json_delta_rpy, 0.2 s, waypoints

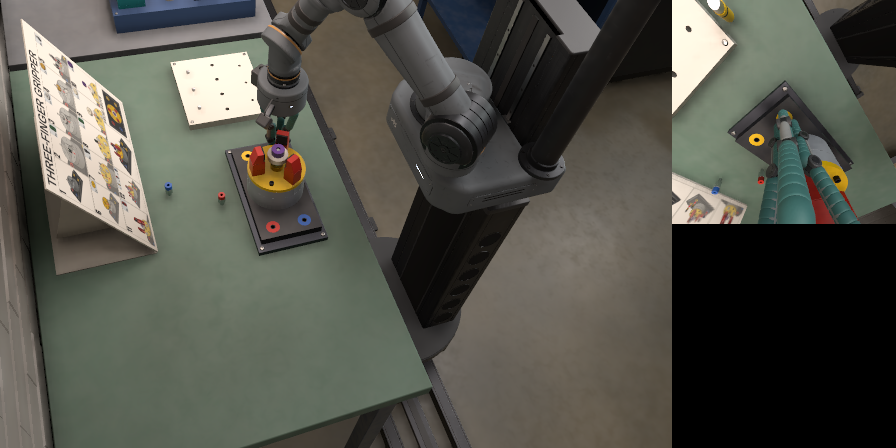R 356 -147 51, 0 0 -100, -100 -4 0, 13. Base. Camera 680 738 1138, -29 -49 -82, -93 33 12

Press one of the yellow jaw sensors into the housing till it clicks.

{"arm": {"position": {"x": 0.8, "y": 0.6, "z": 1.0}, "grip": 0.06}}
